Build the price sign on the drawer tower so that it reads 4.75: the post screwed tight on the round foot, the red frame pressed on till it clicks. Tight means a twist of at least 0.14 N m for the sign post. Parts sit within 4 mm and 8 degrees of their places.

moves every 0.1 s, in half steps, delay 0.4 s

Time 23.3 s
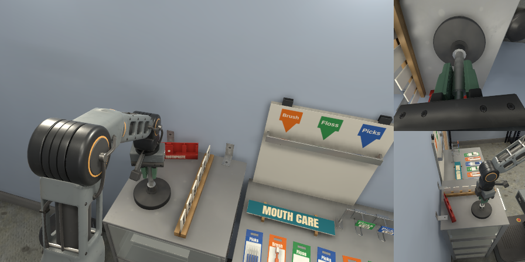C539 R470669409501600501400500503022e453576337

hold
R500500500500478500500
R500500500500450500500
R500500500500420500500
R500500500500400500500
R500500500499390499500
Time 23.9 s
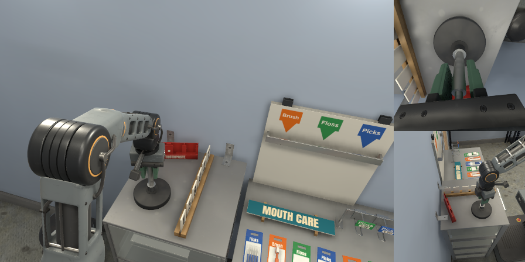C539 R470669409501600501400501501026e453576338

R500500500499390499500
R500500500499390501500
R500500500499388501500
R500500500499386501500
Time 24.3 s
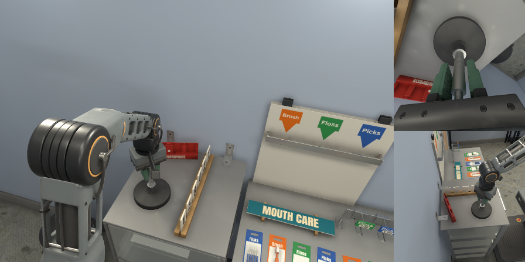C539 R470669409501600501419502441026e453576337

R500500500500388500500
R500500500500388500500
R501498499497388500500
R500498500497390500500
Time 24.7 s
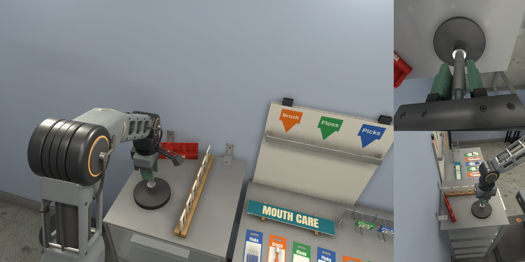C539 R470669409501600501488501401026e453576338

R500500500500390500500
R500502500500388500500
R500500500499388501500
R500500500499388501500
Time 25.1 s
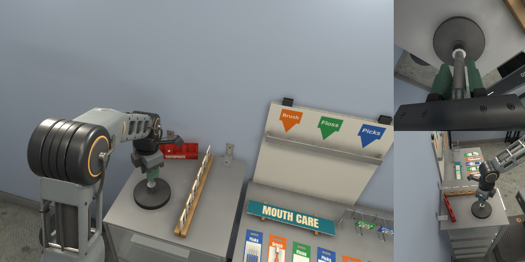C539 R470669409501600500566499425026e453576337

R500500500500388500500
R500500500499388499500
R500500500499390499500
R500500500499388501500
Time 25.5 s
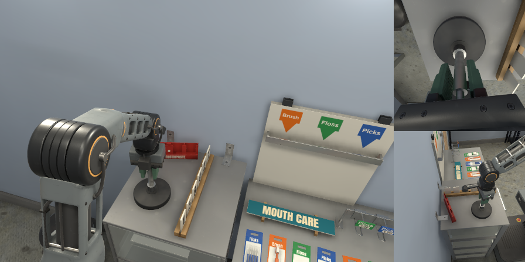C539 R469669409501600501599499488026e453576338

R500500500499388501500
R500500500500388500500
R500500500500386500500
R501500499500388500500
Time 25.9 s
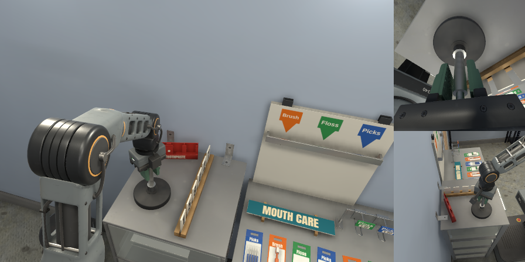C539 R469669409501600500569499573026e453576338

R500500500500392500474
R500500500499412499500
R500498500499436499500
R500500500500464500500
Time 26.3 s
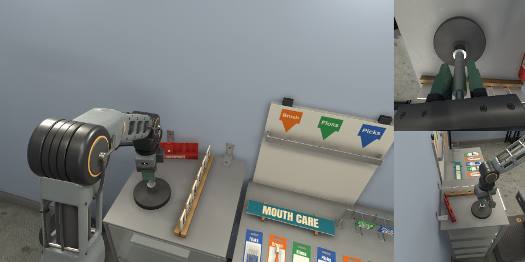C539 R469669409501600501492499600026e453576337

R500500500500490500500
R501500501500522500500
R501500501500548500500
R500500500500578500500
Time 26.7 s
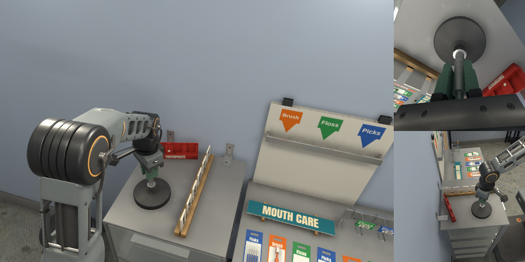C539 R469669409501600501438500579017e453576337

R500500500500600500500
R500500500500610500500
R500500500500612500500
R500500500500612500500
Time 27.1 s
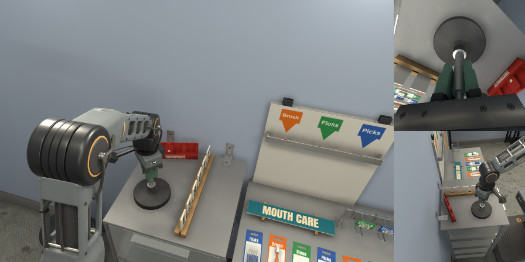C539 R469669409501600501457500590017e453576337

R501500499501612499500
R501500499501612499500
R501500499501610499500
R501500499501612499500
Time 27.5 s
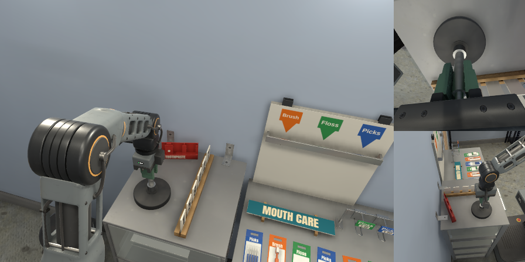C539 R469669409501600500536499593017e453576338

R500500497501612499500
R500500497501610499500
R499500499501614499500
R499500499503614497500
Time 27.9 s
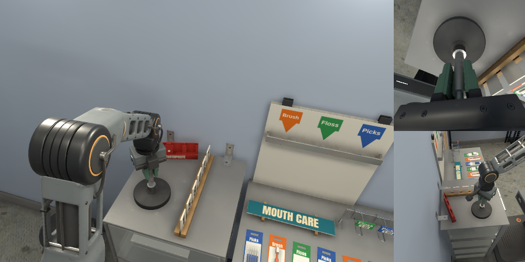C539 R470669409501600500593499536017e453577338

R499500499503612497500
R499500499500612497500
R499500499500612497500
R499500499500612497500
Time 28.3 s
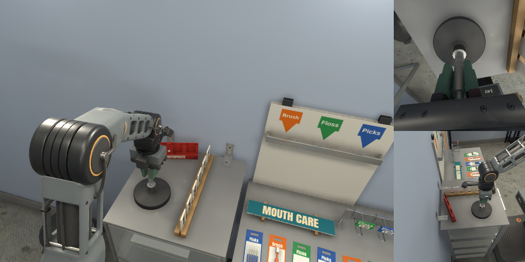C539 R470669409500600500593500464017e454577338

R499500499500612497500
R499500499500612497500
R497500500500612497500
R497500500500612497500
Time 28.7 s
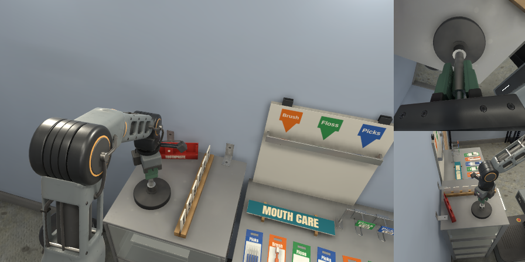C539 R470669409500600500526500404017e454577338

R499500501500610497500
R499500501500610497500
R499500501500610497500
R499500501500588497500
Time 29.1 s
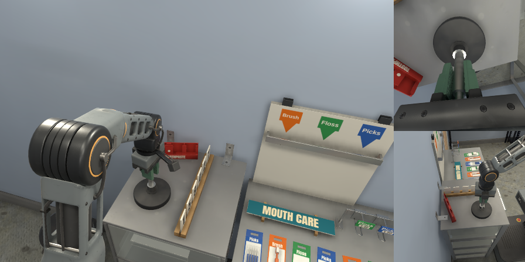C539 R470669409500600501446501416017e454576338

R499500501499564499510
R499500501499536499509
hold
R499500501499502499500
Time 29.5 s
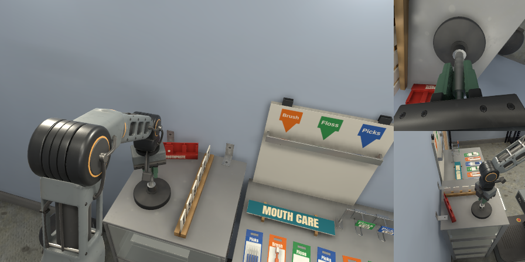C539 R470669409500600501402501480017e454576337

hold
hold
hold
hold
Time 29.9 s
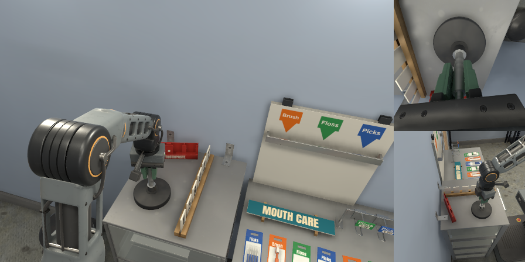C539 R470669409500600501400500503019e453576337

hold
R500500500500476500500
R500500500500450500500
R500500500500422500500
R501500499500400500500
R501500499500390500500
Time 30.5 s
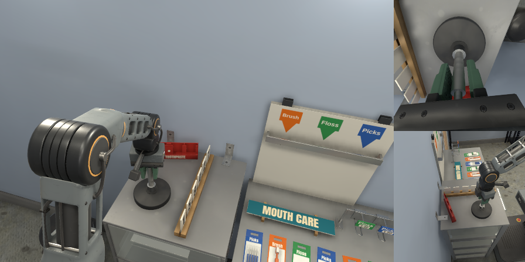C539 R469669409501600501400501503026e453576338

R500500500499390501500
R501498501497388500500
R501500501499388499500
R500500500500388500500
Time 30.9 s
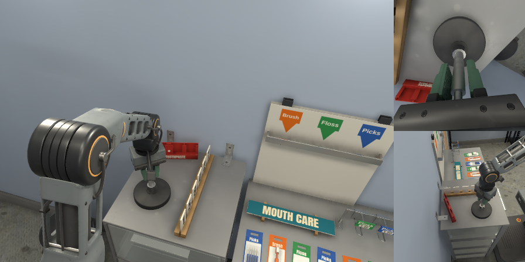C539 R469669409501600501413501450026e453576337

R499500499499388501500
R500500500499390501500
R500500500499388501500
R500500500500386500500
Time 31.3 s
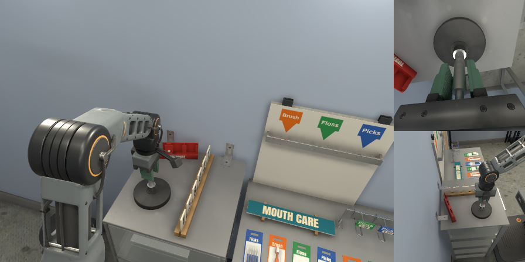C539 R470669409501600501478501403026e453576338

R500500500500386500500
R500500500500388500500
R500500500499388501500
R500500500497388500500
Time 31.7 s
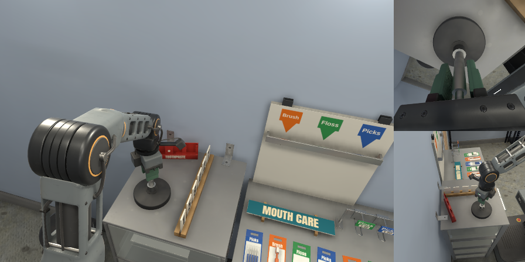C539 R470669409501600500557500418026e453576338

R500500500499390499500
R500500500500388500500
R500500500500388500500
R500500500499388501500
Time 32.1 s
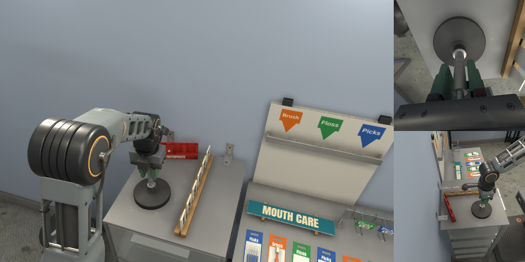C539 R470669409501600501597499478026e453576338

R500500500499388501500
R500500500500388500500
R500500500500390500500
R500500500500390500500
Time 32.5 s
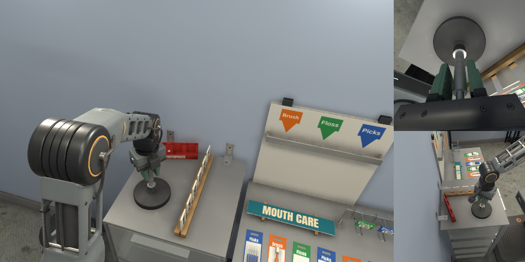C539 R470669409501600501576499565026e453576338

R501500501500392500474
R501500499499410499500
R500500500499434499500
R500500500500466500500
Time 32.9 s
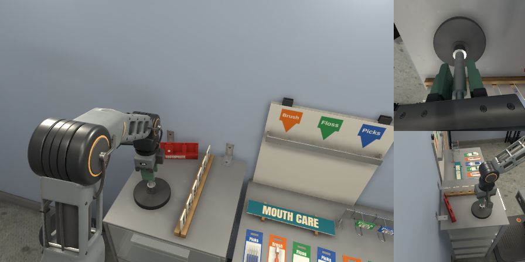C539 R469669409501600500503500600026e453576338

R503500500500492500500
R503500500500520500500
R503500500500548500500
R503500500500578500500
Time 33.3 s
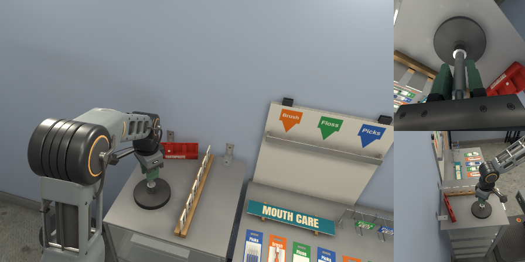C539 R470669409502600500440501580021e453576338

R503500500500602500500
R503500500500612500500
R503500500500614500500
R501500499501614499500
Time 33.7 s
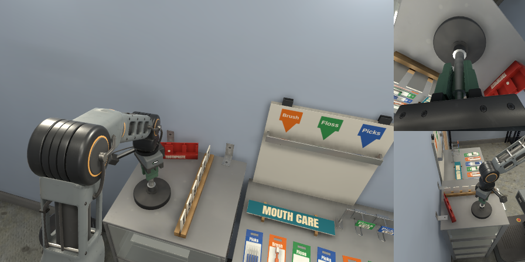C539 R470669409501600501450500587017e453576338

R501500499501614499500
R501500499501614499500
R501500499501614499500
R501500499501614499500
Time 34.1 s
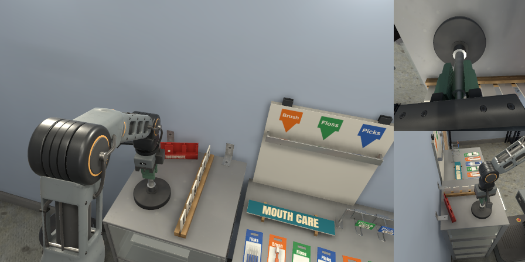C539 R470669409501600500525500597017e453577338

R501500499501614499500
R501500499501612499500
R501500499501614499500
R501500499501614499500
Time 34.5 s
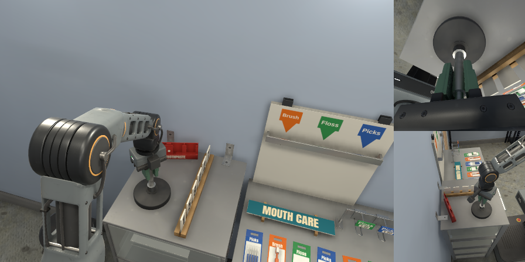C539 R470669409501600500589499546017e454577338

R501500499501614499500
R501500499500612497500
R501500499500612497500
R501500499500612497500
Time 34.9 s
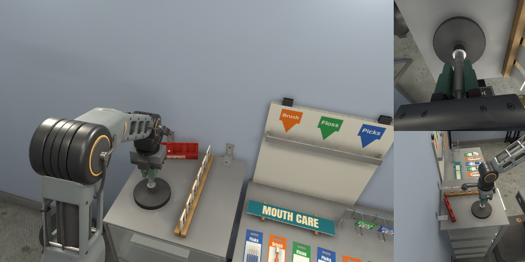C539 R470669409500600500594500465017e454577338

R501500499500614497500
R500500500500612497500
R500500500500612497500
R500500500500612497500
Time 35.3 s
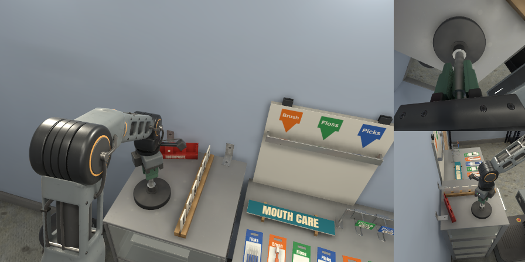C539 R470670409500600500537501407017e454577338

R500500500500610497500
R500500500499610496500
R500500500499608496500
R500500500499590499500
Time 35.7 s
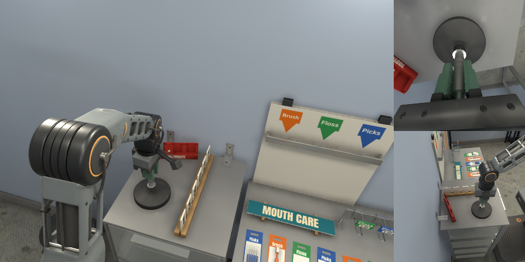C539 R470670409500600501455501411017e454576338

R500500500499564499510
R501500501499534499509
R501500501499512499500
hold
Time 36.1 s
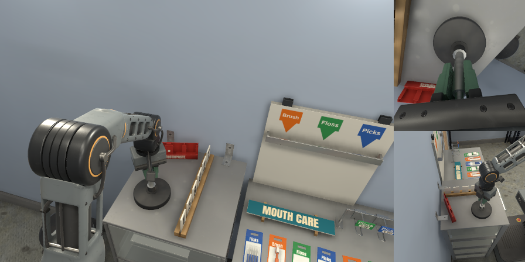C539 R470670409500600501404501472017e454576338

hold
hold
hold
hold
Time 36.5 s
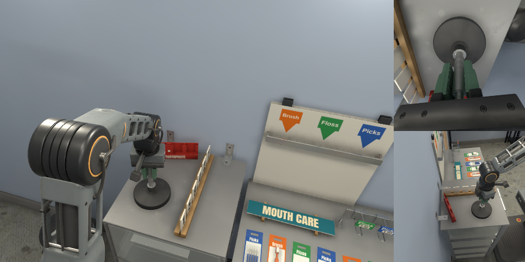C539 R470670409501600501400501502022e454576338

hold
R501500499500478500500
R500500500500450500500
R500500500500422500500
R500500500500400500500
R500500500499390501500
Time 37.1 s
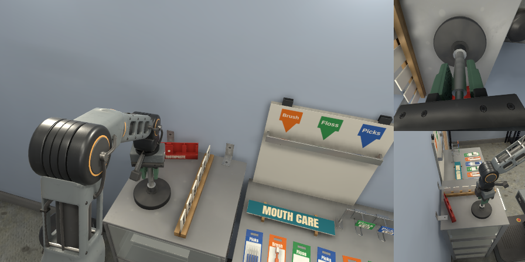C539 R470670409501600500400501502026e454577338

R500498500499390501500
R500500500500388500500
R500500500500388500500
R500500500499388499500
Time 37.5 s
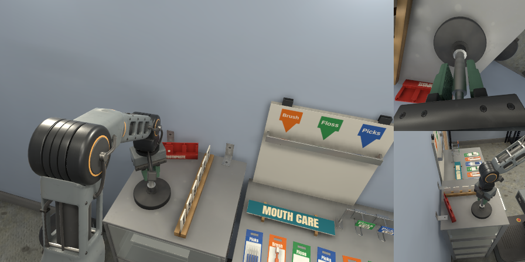C539 R470670409501600501409502459026e453576338

R500500500499388499500
R500500500499390501500
R500500500499390501500
R500500500499388501500
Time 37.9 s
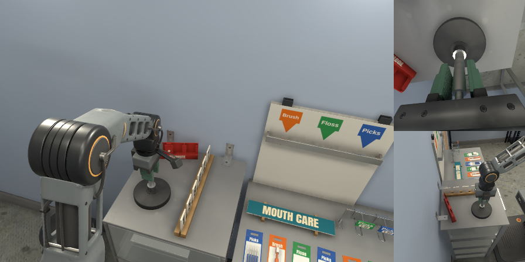C539 R470670409501600501479501402026e454576338

R500500500500388500500
R500500500500390500500
R501500499499388499500
R500500500497388500500
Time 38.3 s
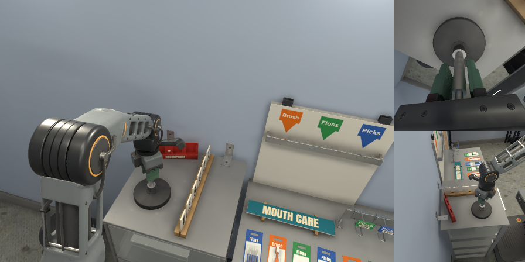C539 R470670409501600501558500418026e454576338

R500500500499388501500
R500500500500388500500
R500500500500390500500
R500500500499390501500
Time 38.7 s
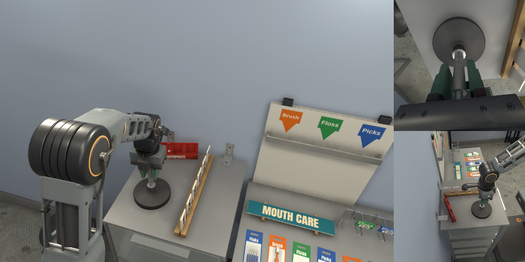C539 R470670409501600501599499488026e453576338

R500500500499386501500
R500500500500388500500
R500500500500390500500
R500500500500390500500
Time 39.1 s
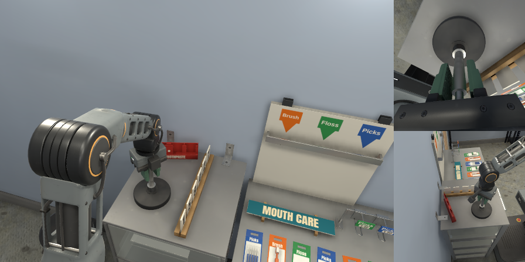C539 R470670409501600501576499565026e454576338

R500500500500392500500
R500498500500410500500
R500498500499436499500
R500500500500466500500
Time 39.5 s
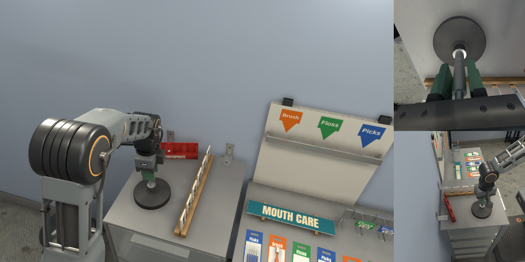C539 R470670409501600500502500600026e454577338

R500500500500488500500
R501500499
R500500500500502500474
hold
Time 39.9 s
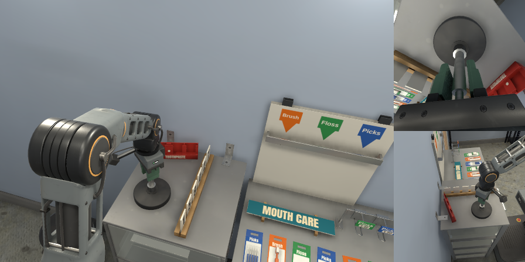C539 R470669409501600500440501580026e453576338

R500500500500500500500
hold
hold
hold
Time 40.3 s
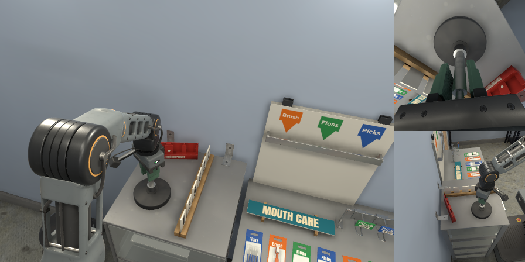C539 R470669409501600500436500577026e453576338

R501500499500504500500
R501500499500524500500
R501500499499548499500
R501500499500576500500
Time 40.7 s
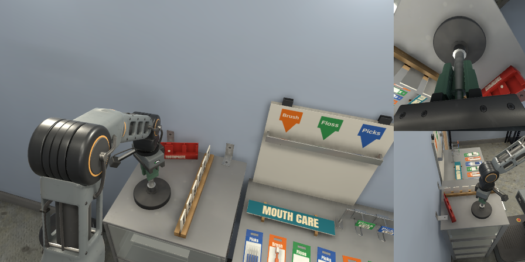C539 R470670409501600501436500577017e453576338

R501500499500598500500
R500500500500608500500
R501502499500610500500
R501502499501610499500
